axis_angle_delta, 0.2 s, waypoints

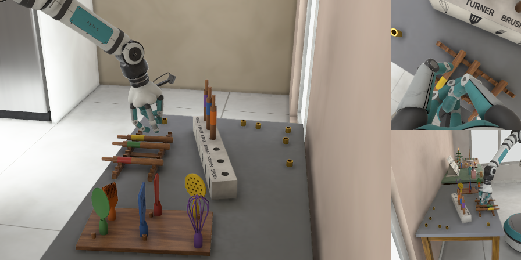R 578 522 79, 22 18 -96, -21 -95 -23, 37, tips 0 -22 147, -20 7 92, 17 23 147, -17 23 147, 13 7 123. Base. Camera 1021 -783 669, -21 89 -41, 97 23 0

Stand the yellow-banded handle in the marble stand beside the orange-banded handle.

position: -1.2 0.3 -0.3; rotation: -0.61 -0.41 0.68 9.5; gripper: 3.7; thumb: 0.0 0.0 0.0; index: 0.1 -0.1 0.2; middle: 0.0 0.0 0.0; ring: -0.1 0.1 0.1; little: 0.1 0.1 -0.1
base: 0.0 0.0 0.0
